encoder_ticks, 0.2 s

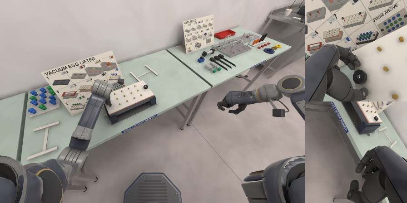R joints 85 75 -83 89 108 -79 -65, 421 -362 193, 1 0 -100, 42 91 1, 7, tips 17 30 107, 18 63 108, 7 43 74, -10 40 66, -21 39 59. L joints 35 33 -48 94 -6 -96 54, 536 275 121, 0 1 -100, -74 -68 0, 48, tips 15 -15 124, 24 -78 125, 6 -78 125, -10 -40 66, -21 -39 60. Torso joints 671. Base. Head 0 52. Camera 108 -1 675, 61 0 -79, 0 -100 0
3016,2897,1108,3058,3272,1145,1312,7,17,30,107,18,63,108,7,43,74,-10,40,66,-21,39,59,2442,2426,1503,3123,1978,958,2660,48,15,-15,124,24,-78,125,6,-78,125,-10,-40,66,-21,-39,60,671,0,0,2048,2048,2641

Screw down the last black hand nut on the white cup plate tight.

3016,2897,1108,3058,3272,1145,1312,7,17,30,107,18,63,108,7,43,73,-10,40,66,-21,39,59,2438,2428,1504,3120,1978,958,2663,29,15,-27,124,24,-66,125,6,-66,125,-10,-40,66,-21,-39,60,671,0,0,2048,2047,2639
